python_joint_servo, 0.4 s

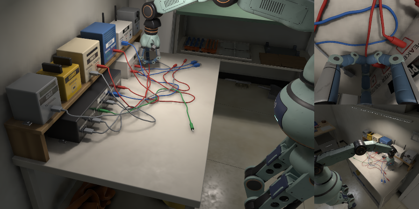R joints 21 70 43 3 59 -17, 652 -247 21, 6 0 -100, 99 -8 6, 0, tips 0 -8 134, 7 3 133, -7 1 134. Torso joints 307. Base. Camera 332 929 565, 19 -82 -54, -97 -25 4
arm.servo_j([0.359, 1.216, 0.743, 0.060, 1.034, -0.303])
arm.gripper.move(0.000)
arm.move_thumb(0.000, -0.008, 0.134)
arm.move_index(0.007, 0.003, 0.133)
arm.move_middle(-0.007, 0.001, 0.134)
torso.move(0.307)
base.move(0.000, 0.000, 0.000)

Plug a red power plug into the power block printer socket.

arm.servo_j([0.351, 1.287, 0.600, 0.057, 1.101, -0.290])
arm.gripper.move(0.031)
arm.move_thumb(0.000, 0.017, 0.109)
arm.move_index(-0.023, -0.013, 0.096)
arm.move_middle(0.023, -0.014, 0.095)
